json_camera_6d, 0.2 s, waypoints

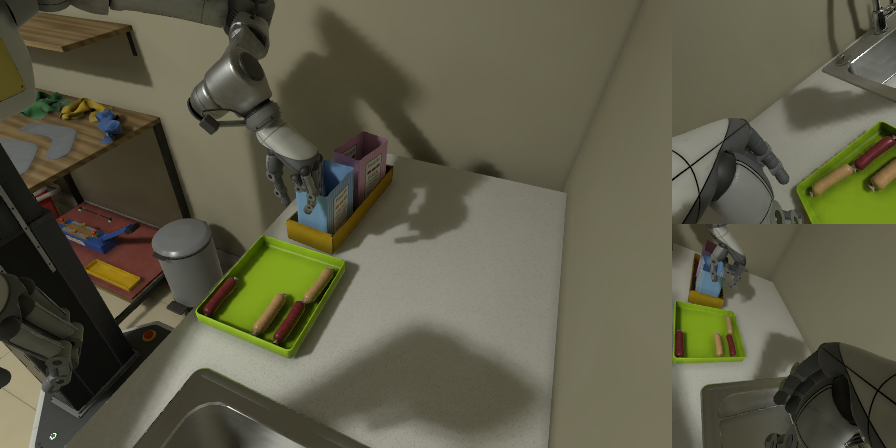R -287 131 372, 1 77 64, 94 -23 26, 31, tips 15 27 134, 25 74 136, 6 74 135, -11 75 132. L -72 -38 735, 1 78 63, -88 -29 37, 18, tips 15 -27 134, 17 -75 136, 7 -47 81, -11 -44 71. Base. Camera 607, -1 -77 -64
{"right": {"position": [-0.287, 0.131, 0.372], "rotation": [-0.347, -0.595, 0.725, 0.938, -0.230, 0.259], "gripper": 0.031, "thumb": [0.015, 0.027, 0.134], "index": [0.025, 0.074, 0.136], "middle": [0.006, 0.074, 0.135], "ring": [-0.011, 0.075, 0.132]}, "left": {"position": [-0.072, -0.038, 0.735], "rotation": [-0.474, 0.558, -0.681, -0.880, -0.292, 0.374], "gripper": 0.018, "thumb": [0.015, -0.027, 0.134], "index": [0.017, -0.075, 0.136], "middle": [0.007, -0.047, 0.081], "ring": [-0.011, -0.044, 0.071]}, "base": [0.000, 0.000, 0.000]}

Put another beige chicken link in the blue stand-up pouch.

{"right": {"position": [-0.287, 0.131, 0.372], "rotation": [-0.346, -0.595, 0.725, 0.938, -0.230, 0.259], "gripper": 0.031, "thumb": [0.015, 0.028, 0.134], "index": [0.025, 0.074, 0.136], "middle": [0.006, 0.074, 0.135], "ring": [-0.011, 0.074, 0.131]}, "left": {"position": [-0.091, 0.010, 0.715], "rotation": [-0.459, 0.532, -0.711, -0.889, -0.282, 0.362], "gripper": 0.018, "thumb": [0.015, -0.027, 0.134], "index": [0.017, -0.075, 0.136], "middle": [0.007, -0.048, 0.080], "ring": [-0.011, -0.044, 0.071]}, "base": [0.000, 0.000, 0.000]}
